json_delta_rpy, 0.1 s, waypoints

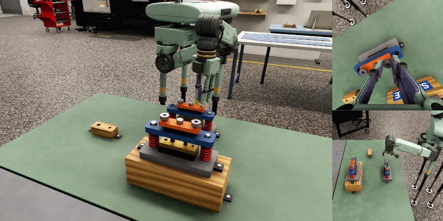R 545 418 154, 0 -1 -100, 18 98 -1, 22. Base. Camera 1247 817 505, -69 -56 -46, -63 77 1

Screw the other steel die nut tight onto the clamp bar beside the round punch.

{"arm": {"position": {"x": 0.2, "y": -0.3, "z": -3.6}, "rotation": {"roll": 0.0, "pitch": 0.0, "yaw": -0.2}, "grip": 0.12}, "base": {"forward": -0.3, "left": -0.5, "turn_left": 0.0}}
